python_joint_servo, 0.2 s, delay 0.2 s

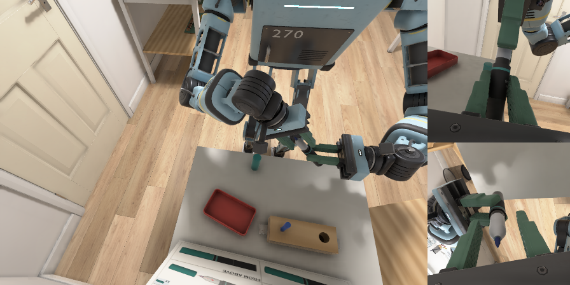R joints 71 15 -34 108 -111 96 70, 473 -1 143, 1 66 -76, -12 -75 -65, 44. L joints 53 30 -35 99 -62 57 -74, 475 37 109, -1 -100 -4, -100 1 -1, 22. Torso joints 399. Base. Camera 788 -142 614, -51 -15 -85, -18 98 -6
right.servo_j([1.242, 0.254, -0.601, 1.892, -1.933, 1.678, 1.220])
right.gripper.move(0.044)
left.servo_j([0.930, 0.527, -0.607, 1.721, -1.080, 0.992, -1.291])
left.gripper.move(0.022)
torso.move(0.399)
base.move(0.000, 0.000, 0.000)

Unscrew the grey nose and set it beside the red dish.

right.servo_j([1.242, 0.255, -0.602, 1.895, -1.935, 1.677, 1.221])
right.gripper.move(0.000)
left.gripper.move(0.000)
